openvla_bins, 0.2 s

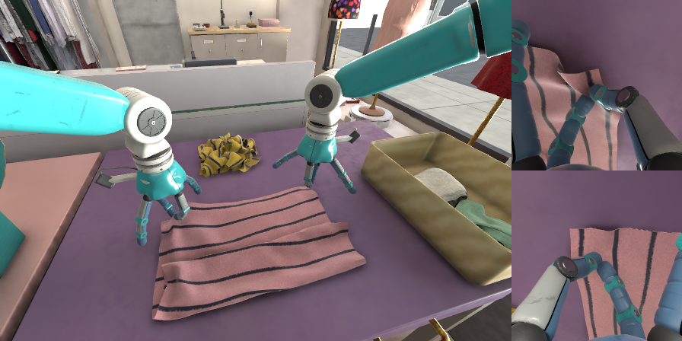R 133 24 536, 0 80 61, -49 53 -69, 0, tips 0 -3 123, 95 0 110, 0 10 124, -95 0 110. L -170 87 455, -1 78 62, -87 -31 38, 0, tips 0 0 122, 75 0 122, 0 -12 121, -75 0 122. Base. Head -15 38. Camera 1197, 0 -79 -62

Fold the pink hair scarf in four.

128 126 127 128 128 128 0 128 128 128 128 128 128 128 126 128 128 128 128 128 126 126 128 128 128 0 128 128 128 128 128 128 128 128 128 128 128 128 128 128 128 128 128
